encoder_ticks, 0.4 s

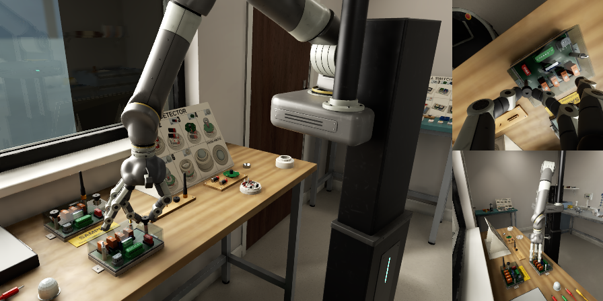R joints -75 53 -13 104 16 26 -26, 298 486 84, 5 4 -100, 40 92 5, 16, tips 0 -22 175, 30 100 175, 0 17 178, -30 95 176. Torso joints 963. Base. Camera -462 858 550, 71 -62 -32, -66 -75 1
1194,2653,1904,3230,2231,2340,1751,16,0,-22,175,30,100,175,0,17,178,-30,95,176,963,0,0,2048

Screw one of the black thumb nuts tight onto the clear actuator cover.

1167,2660,1875,3227,2269,2351,1830,1,0,-4,168,30,100,175,0,-11,165,-30,94,176,962,0,0,2048
